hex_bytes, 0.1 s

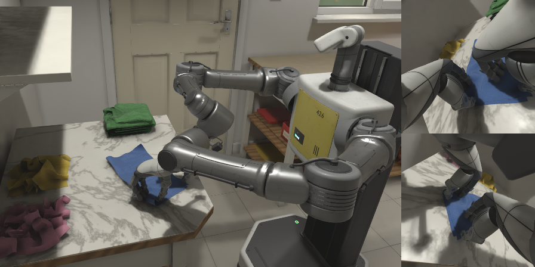R -45 640 859, -4 100 0, -100 -4 -7, 32, tips 15 26 134, 25 75 136, 6 75 136, -11 75 131. L -106 639 784, -4 100 1, 94 4 -35, 32, tips 15 -27 134, 25 -75 136, 6 -75 135, -11 -75 131. Base. Camera 1457, 2 49 87, 100 -5 0

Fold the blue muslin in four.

7F27F9816800800800B068008008008008008008008008008008008008037FF816800800800B18800800800800800800800800800800800800800800800
